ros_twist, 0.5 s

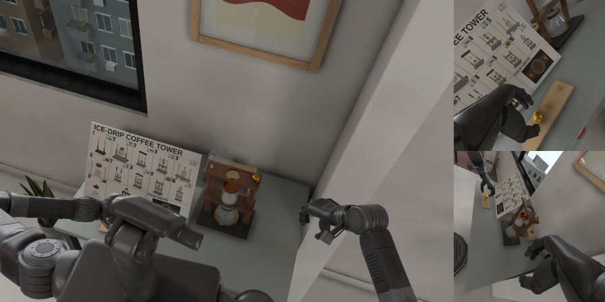R 336 -366 1082, 0 0 -100, 72 69 0, 38, tips 15 20 124, 24 74 126, 6 74 126, -10 40 66, -21 39 59. L 368 245 799, 0 0 -100, -90 44 0, 40, tips 15 -19 125, 24 -75 126, 6 -74 126, -10 -41 66, -21 -39 59. Base. Camera -253 -151 2037, 64 6 -76, 20 -98 9

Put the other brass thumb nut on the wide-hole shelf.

right_twist: {linear: {x: -0.004, y: 0.016, z: 0.020}, angular: {x: 0.00, y: 0.00, z: 0.10}}
right_gripper: {position: 0.038}
right_thumb: {thumb_x: 0.000, thumb_y: 0.000, thumb_z: 0.000}
right_index: {index_x: 0.000, index_y: 0.000, index_z: 0.000}
right_middle: {middle_x: 0.000, middle_y: 0.000, middle_z: 0.000}
right_ring: {ring_x: 0.000, ring_y: 0.000, ring_z: 0.000}
right_little: {little_x: 0.000, little_y: 0.000, little_z: 0.000}
left_twist: {linear: {x: 0.001, y: 0.000, z: -0.017}, angular: {x: 0.00, y: 0.00, z: 0.00}}
left_gripper: {position: 0.040}
left_thumb: {thumb_x: 0.000, thumb_y: -0.003, thumb_z: -0.001}
left_index: {index_x: 0.000, index_y: 0.002, index_z: 0.002}
left_middle: {middle_x: 0.000, middle_y: 0.002, middle_z: 0.000}
left_ring: {ring_x: 0.000, ring_y: 0.000, ring_z: 0.000}
left_little: {little_x: 0.000, little_y: 0.000, little_z: 0.000}
cmd_vel: {linear: {x: 0.000, y: 0.000}, angular: {z: 0.000}}
